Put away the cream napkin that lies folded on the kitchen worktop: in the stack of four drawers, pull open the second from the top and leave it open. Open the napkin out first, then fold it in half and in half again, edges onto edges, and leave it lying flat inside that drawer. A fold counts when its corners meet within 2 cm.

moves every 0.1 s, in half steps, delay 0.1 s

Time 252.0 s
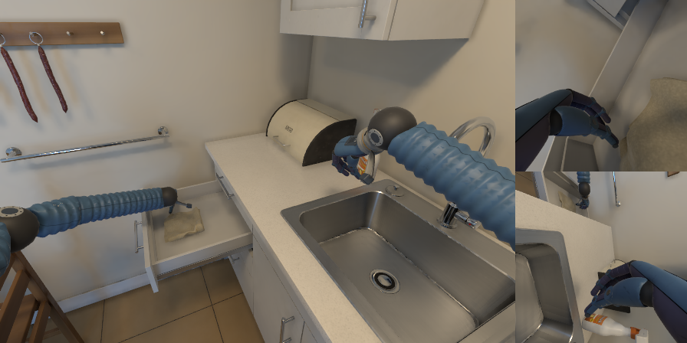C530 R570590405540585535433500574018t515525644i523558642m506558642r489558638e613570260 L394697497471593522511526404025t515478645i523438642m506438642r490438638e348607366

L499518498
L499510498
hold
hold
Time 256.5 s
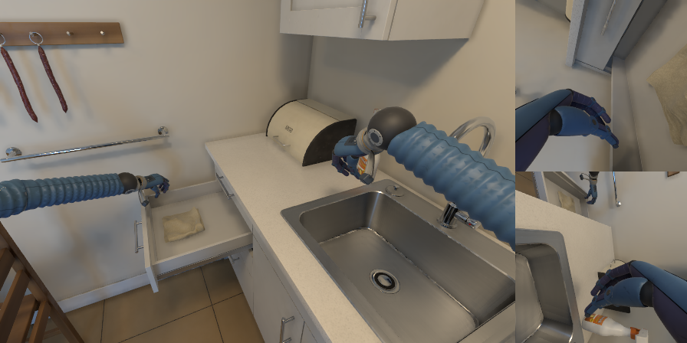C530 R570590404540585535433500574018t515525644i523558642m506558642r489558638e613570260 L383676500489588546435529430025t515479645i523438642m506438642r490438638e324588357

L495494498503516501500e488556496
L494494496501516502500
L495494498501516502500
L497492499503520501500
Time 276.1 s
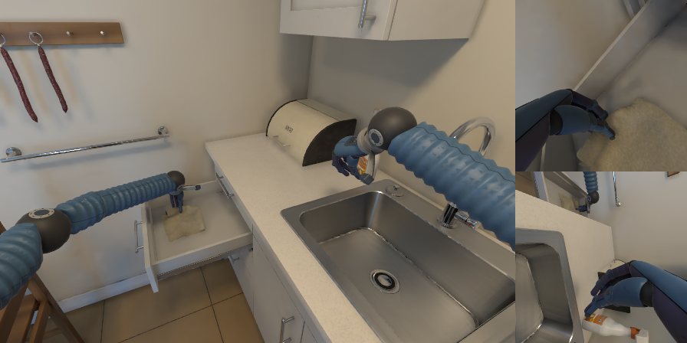C530 R570590404540585535433500574018t515525644i523558642m506558642r489558638e613570260 L406698495498599490540492409001t515465644i523449642m506449642r489453638e363611369

hold
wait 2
L498500501497500497500
L496504506494500496500
L496504506494500496500
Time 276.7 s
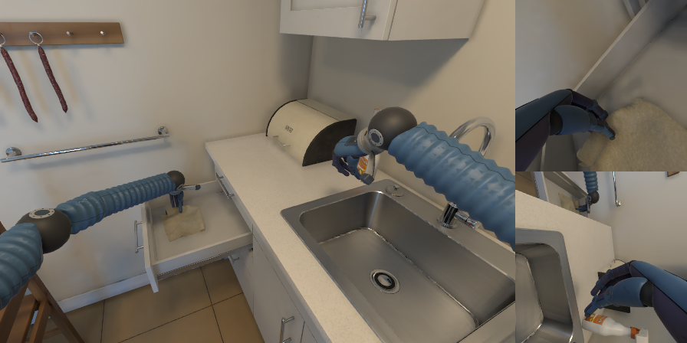C530 R570590404540585535433500574018t515525644i523558642m506558642r489558638e613570260 L406698496499599489540491409001t515465644i523449642m506449642r489453638e364612369

L497500503
L497496503503500501500t500491499i499506498m500503499r500499500
L498494505505500502500t500499500i499502499m500500499r500496500
L496492506507500502500t499507500i500496500m500496500r500491500
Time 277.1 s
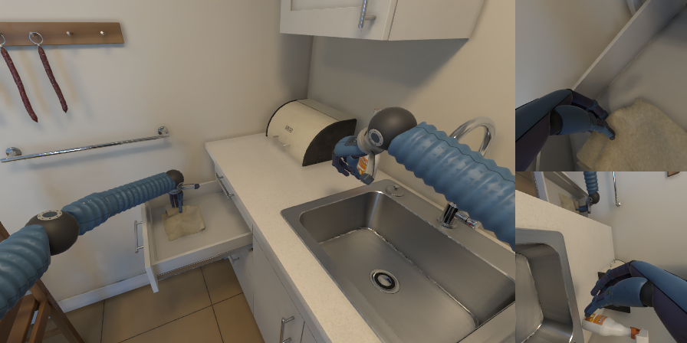C530 R570590405540585535433500574018t515525644i523558642m506558642r489558638e613570260 L405699497501599487540488409001t515465644i523449642m506449642r489453638e368613370

L495492504508500504500t499504500i500499500m500499500r500495500
L494494502510500505500t500507500i500496500m500496500r500495500
L496494501513500506500t500502500i500499500m500499500
L492492503515500507500t500505500i500495500m500495500r500495500
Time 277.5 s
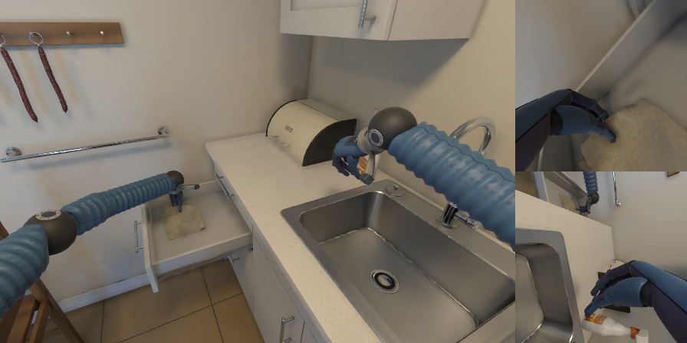C530 R570590404540585535433500574018t515525644i523558642m506558642r489558638e613570260 L404699499498600493540494409009t515470644i523447642m506446642r489446638e366613370

L492492503517500507500t500501500i500498500m500499500r500498500
L494492500520500508500t500505500i500496500m500496500r500496500
L495492498522500509500t500502500i500499500m500499500r500499500e491496499
L493490498522500509500t500505500i500496500m500495500r500496500e490496497
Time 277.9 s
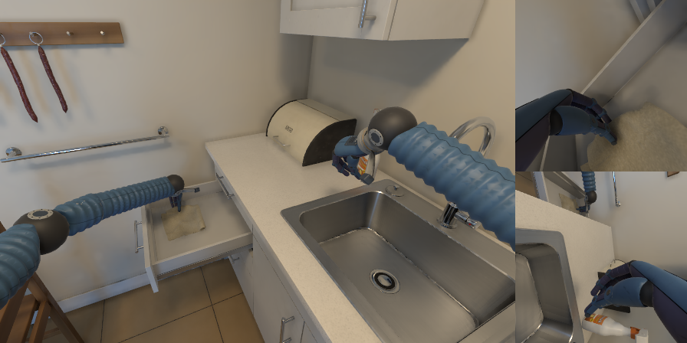C530 R570590404540585535433500574018t515525644i523558642m506558642r489558638e613570260 L402698501493600505540508409016t515474644i523443642m506443642r489442638e361612369

L492490501522500509500t500501500i500499500m500499500r500499500e496500499
L491494499520500510500t500505500i500496500m500496500r500496500
L491492499520500510500t500502500i500499500m500499500r500499500
L491490499520500508500t500505500i500495500m500496500r500496500
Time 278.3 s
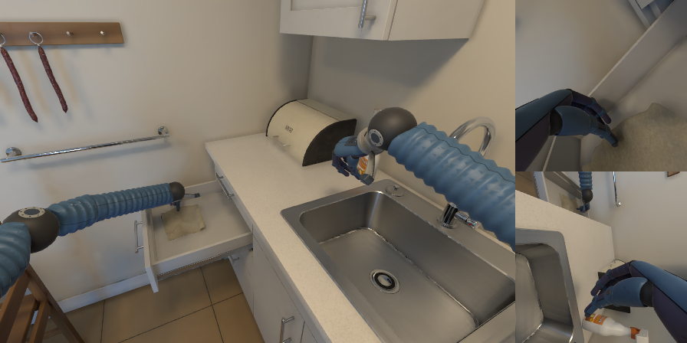C530 R570590404540585535433500574018t515525644i523558642m506558642r489558638e613570260 L400697502486597521539525411023t515477644i523440642m506439642r489439638e357610368

L493492498517500507500t500507500i500493500m500493500r500493500
L495494498510500505500t500508500i500492500m500492500r500492500
Lt500506500
L499496498
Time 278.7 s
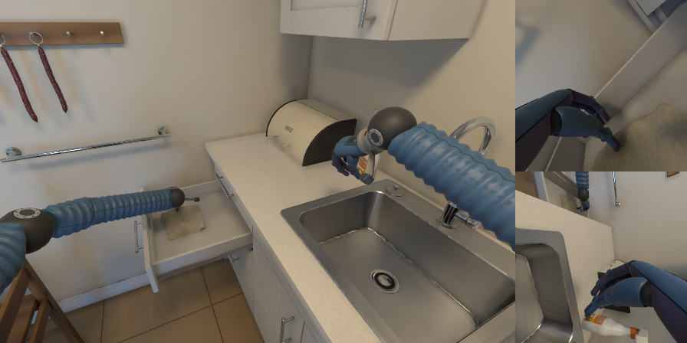C530 R570590404540585535433500574018t515525644i523558642m506558642r489558638e613570260 L399696503481593532538537415038t515485644i523432642m506432642r489431638e354610368

hold
L499492498t500499500i500502500m500502500r500503500
L499480496m500501500
L500466494t500494500i500504499m500502499
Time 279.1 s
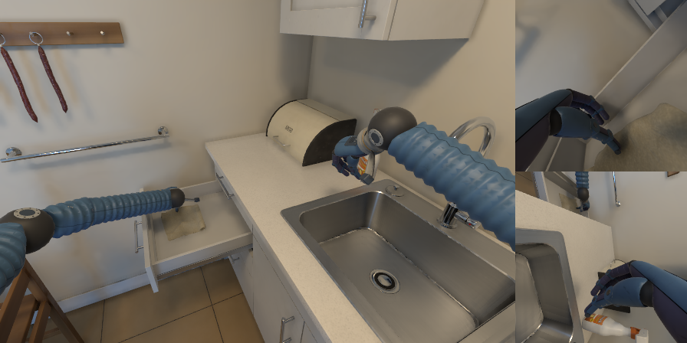C530 R570590404540585535433500574018t515525644i523558642m506558642r489558638e613570260 L398696503480593532538537415042t515487644i523431642m506431642r489431638e354610368

L501454489499500498500t500498500i500501500m500501500
L501450485t500497501i500502500m500502500r500503500e489478499
L502456468497500497500t500494501i499505500m500504500e477474495
L503468448496502495500t500498500i500502500m500502500e461480490
